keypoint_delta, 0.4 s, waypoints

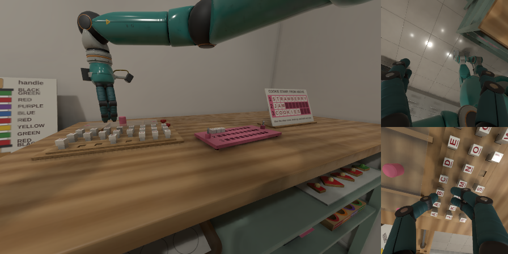R -255 63 393, 0 100 -1, 60 0 -80, 24, tips 0 -21 145, 12 20 147, -12 20 147. L -368 -121 -198, 0 100 0, 70 0 72, 126, tips 0 75 145, 12 -74 147, -12 -74 147. Base. Head -46 14. Camera 136, 0 24 97, 100 0 0

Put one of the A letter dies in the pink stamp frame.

R458513495496499506501500499t500500500i500500500m500500500 L500500500501499500501500500 B500500500
